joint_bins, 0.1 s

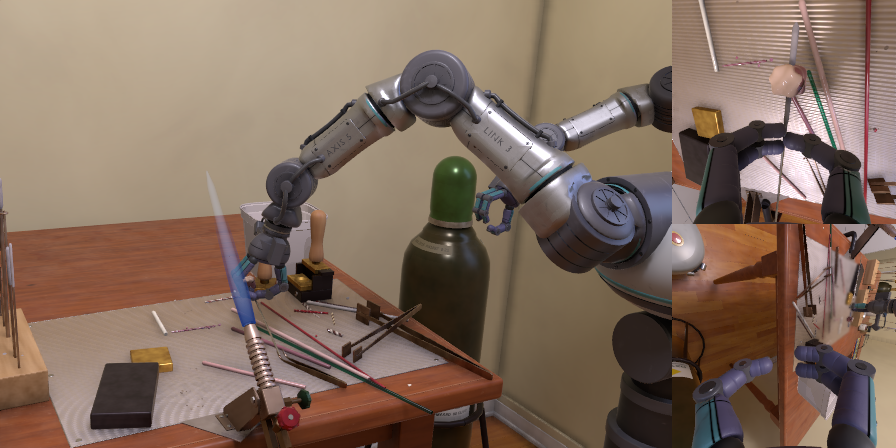R joints 124 16 55 101 -17 -28 -59, 313 71 128, -6 70 -71, -6 71 70, 16, tips 0 -14 84, 8 13 85, -8 13 85. L joints 134 20 -39 88 17 -31 26, 321 465 61, 12 25 -96, -20 -94 -27, 0, tips 0 5 84, 8 -4 85, -8 -4 85. Torso joints 199. Camera -557 864 446, 83 -49 -27, -50 -87 5

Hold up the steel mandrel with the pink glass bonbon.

128 128 128 128 128 128 128 48 128 128 128 128 128 128 128 128 128 133 121 133 136 132 121 134 0 128 128 128 128 128 128 128 128 128 128
